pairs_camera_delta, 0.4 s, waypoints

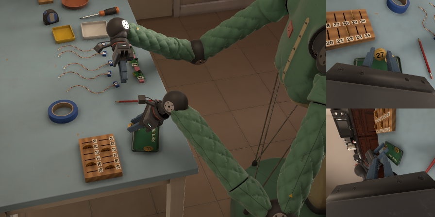R -144 -112 1755, 14 93 -33, -27 36 90, 16. L -109 60 1717, -72 38 59, 25 -65 72, 33. Camera 1247, 1 -75 -66

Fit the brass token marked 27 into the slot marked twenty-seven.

R: position x=+2 y=+18 z=-2 rotation rx=+0.1 ry=+0.0 rz=+0.4 | L: position x=-10 y=-36 z=+2 rotation rx=+2.2 ry=+11.7 rz=+14.3 grip=-33
